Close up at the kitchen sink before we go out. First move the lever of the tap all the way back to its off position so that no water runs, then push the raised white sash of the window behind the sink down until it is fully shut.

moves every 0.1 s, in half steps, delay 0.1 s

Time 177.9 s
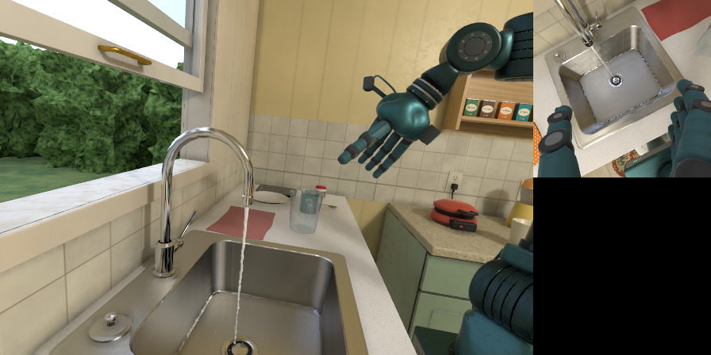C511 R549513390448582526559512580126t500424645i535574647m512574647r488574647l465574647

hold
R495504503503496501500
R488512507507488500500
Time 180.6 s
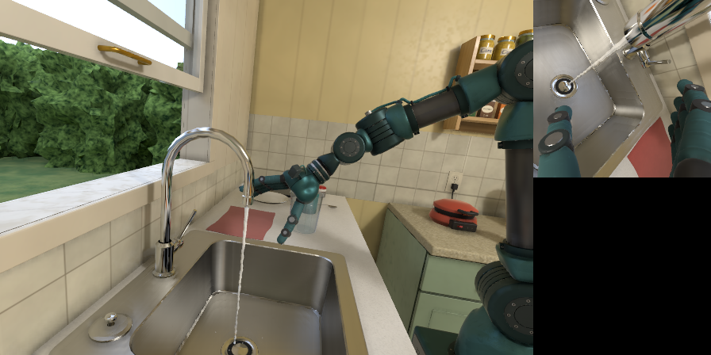C511 R505555415429570496439440552126t500424645i535574647m512574647r488574647l465574647

R460536522520464502500
R461534521520464502500
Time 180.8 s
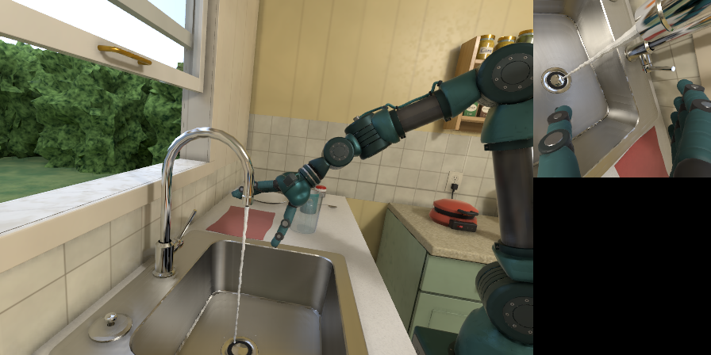C511 R501559417429570492433437539126t500424645i535574647m512574647r488574647l465574647

R458536520520466502500
R457536521521466504500
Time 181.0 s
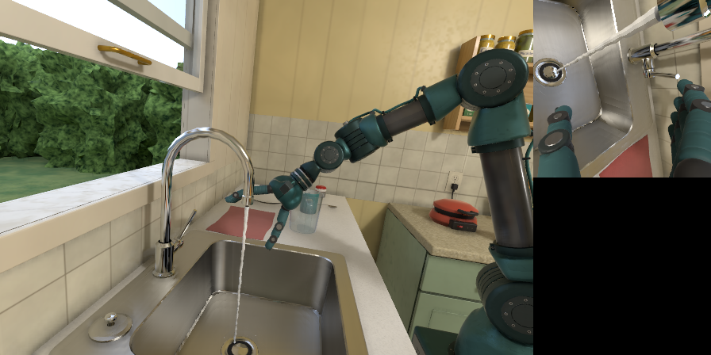C511 R497562419430570488429434526126t500424645i535574647m512574647r488574647l465574647

R456536520521464504500
R457536518519464505500
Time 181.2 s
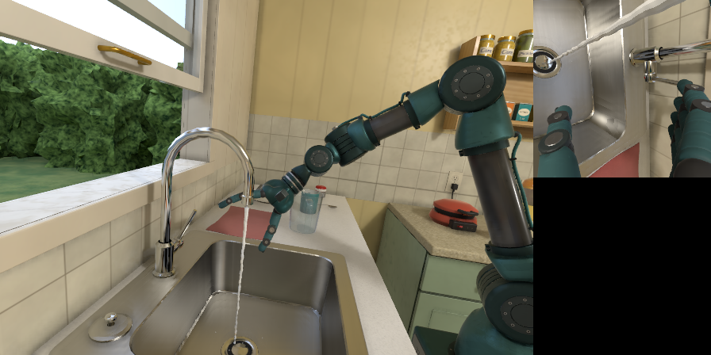C511 R493565420431571486428432516126t500424645i535574647m512574647r488574647l465574647

R456536520518466503500
R457536521519466505500
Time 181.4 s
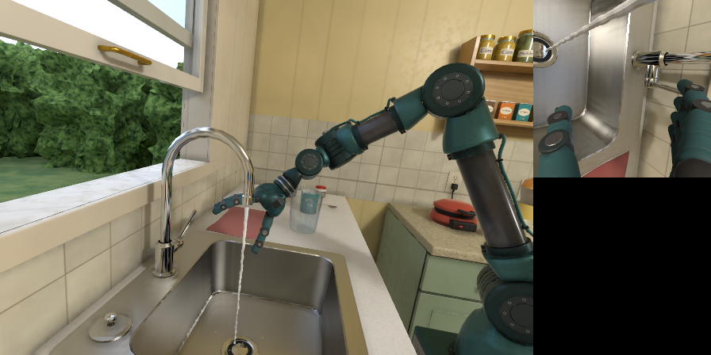C511 R488570423432571481428431498126t500424645i535574647m512574647r488574647l465574647

R459532517518470503500
R469526514514476503500
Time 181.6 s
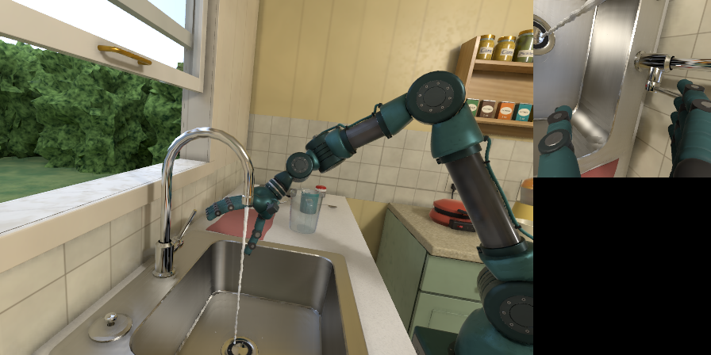C511 R484574425434572478430430485126t500424645i535574647m512574647r488574647l465574647

R479516508508484502500
hold
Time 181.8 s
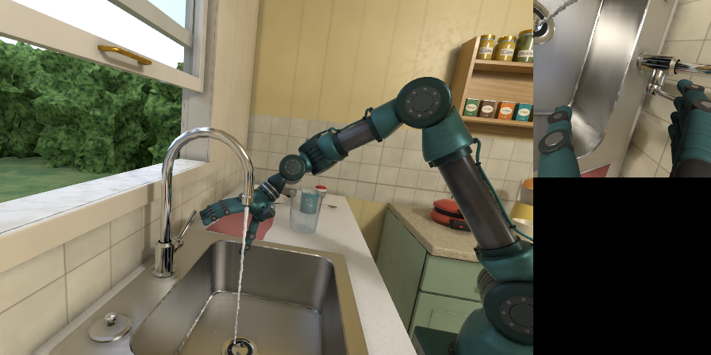C511 R481576426435572476432431476126t500424645i535574647m512574647r488574647l465574647

hold
hold
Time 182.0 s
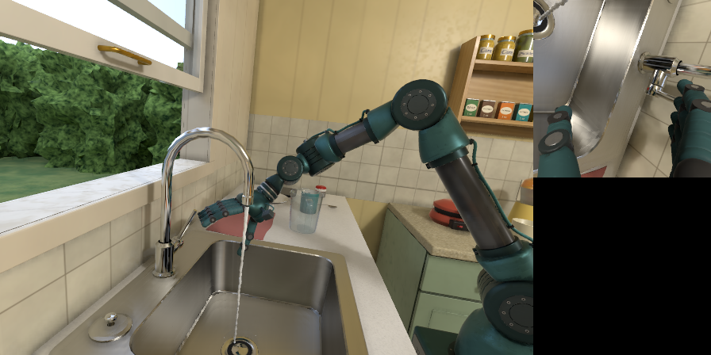C511 R480576426435572476432431475126t500424645i535574647m512574647r488574647l465574647

hold
R487498501
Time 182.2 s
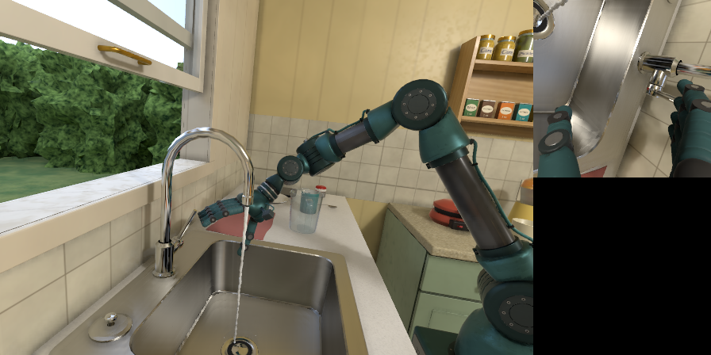C511 R480576426435572476432431475126t500424645i535574647m512574647r488574647l465574647

R474496504
R465494504
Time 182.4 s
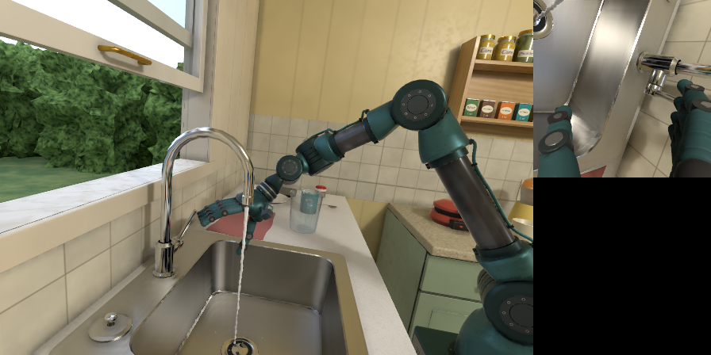C511 R479576426435572476432431475126t500424645i535574647m512574647r488574647l465574647

R465492504
R465490504
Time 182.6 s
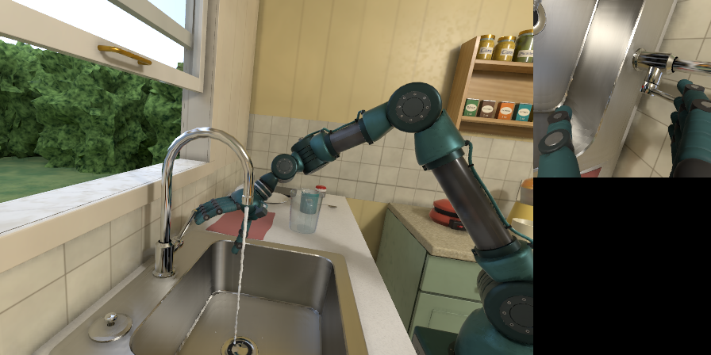C511 R475575427435572475432431475126t500424645i535574647m512571648r488574647l465574647

R461486509
R461488509m500508497
